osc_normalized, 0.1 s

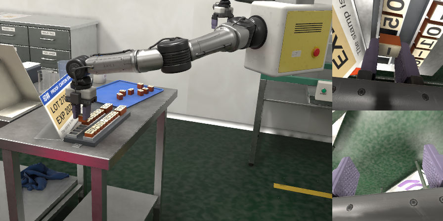R 561 -108 301, 0 0 -100, 0 -100 0, 94. L 144 833 77, 0 0 -100, -74 -68 0, 26. Base. Camera -1077 1242 572, 80 -50 -35, -51 -86 5

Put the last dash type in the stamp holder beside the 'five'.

[0.000, 0.000, 0.000, 0.000, 0.000, 0.000, -1.00, -0.002, -0.001, -0.035, 0.000, 0.000, 0.000, 0.52, 0.000, 0.000, 0.000]
